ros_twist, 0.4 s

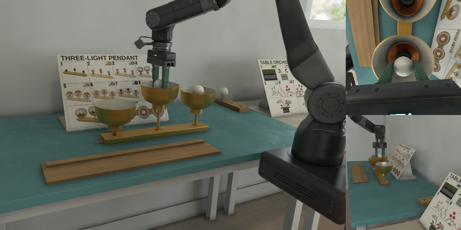R 490 329 190, 0 0 -100, 99 16 0, 45. Base. Camera -500 824 416, 84 -47 -29, -47 -88 6

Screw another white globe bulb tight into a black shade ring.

twist: {linear: {x: 0.000, y: -0.001, z: 0.002}, angular: {x: 0.00, y: 0.00, z: -0.71}}
gripper: {position: 0.041}
cmd_vel: {linear: {x: 0.000, y: 0.000}, angular: {z: -0.002}}
